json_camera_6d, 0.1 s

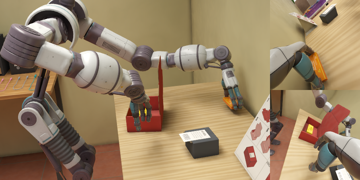R 29 140 1636, 10 93 35, 33 -36 87, 68, tips 21 14 153, 30 102 155, 6 102 155. L 502 59 1942, 20 91 35, -13 -33 93, 119, tips 21 16 151, 30 -129 154, 5 -127 154. Base. Camera 823, -8 -93 -35
{"right": {"position": [0.029, 0.140, 1.636], "rotation": [-0.938, -0.026, 0.347, 0.332, -0.363, 0.871], "gripper": 0.068, "thumb": [0.021, 0.014, 0.153], "index": [0.030, 0.102, 0.155], "middle": [0.006, 0.102, 0.155]}, "left": {"position": [0.502, 0.059, 1.942], "rotation": [-0.970, 0.238, -0.055, -0.134, -0.330, 0.935], "gripper": 0.119, "thumb": [0.021, 0.016, 0.151], "index": [0.030, -0.129, 0.154], "middle": [0.005, -0.127, 0.154]}, "base": [0.000, 0.000, 0.000]}

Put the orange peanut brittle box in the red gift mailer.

{"right": {"position": [0.029, 0.140, 1.636], "rotation": [-0.938, -0.026, 0.347, 0.332, -0.363, 0.871], "gripper": 0.068, "thumb": [0.021, 0.013, 0.153], "index": [0.030, 0.102, 0.155], "middle": [0.006, 0.102, 0.155]}, "left": {"position": [0.502, 0.059, 1.943], "rotation": [-0.970, 0.238, -0.055, -0.134, -0.330, 0.935], "gripper": 0.109, "thumb": [0.023, -0.007, 0.156], "index": [0.029, -0.112, 0.158], "middle": [0.005, -0.124, 0.155]}, "base": [0.000, 0.000, 0.000]}
